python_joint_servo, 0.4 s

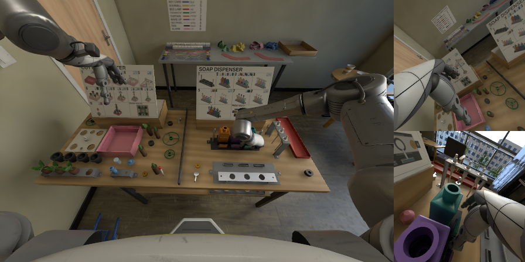R joints 78 49 -108 95 -119 84 -9, 561 -313 44, 21 -1 -98, -7 -100 0, 64, tips 10 -1 134, 16 112 134, 7 47 80, -11 44 71. L joints 61 80 -30 118 -103 89 -130, 538 283 426, 0 0 -100, -100 0 0, 104, tips 9 10 133, 25 -112 135, 6 -113 135, -11 -113 131. Torso joints 794. Base. Head 0 50. Camera 132 -2 688, 64 0 -77, 0 -100 0
right.servo_j([1.355, 0.853, -1.886, 1.655, -2.072, 1.462, -0.161])
right.gripper.move(0.064)
right.move_thumb(0.010, -0.001, 0.134)
right.move_index(0.016, 0.112, 0.134)
right.move_middle(0.007, 0.047, 0.080)
right.move_ring(-0.011, 0.044, 0.071)
left.servo_j([1.069, 1.400, -0.522, 2.055, -1.803, 1.553, -2.277])
left.gripper.move(0.104)
left.move_thumb(0.009, 0.010, 0.133)
left.move_index(0.025, -0.112, 0.135)
left.move_middle(0.006, -0.113, 0.135)
left.move_ring(-0.011, -0.113, 0.131)
torso.move(0.794)
base.move(0.000, 0.000, 0.000)
head.move(0.001, 0.874)

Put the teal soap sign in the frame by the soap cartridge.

right.servo_j([1.354, 0.834, -1.886, 1.649, -2.072, 1.469, -0.156])
right.gripper.move(0.088)
right.move_thumb(0.007, -0.025, 0.126)
left.servo_j([1.066, 1.402, -0.520, 2.053, -1.802, 1.550, -2.280])
head.move(0.002, 0.873)
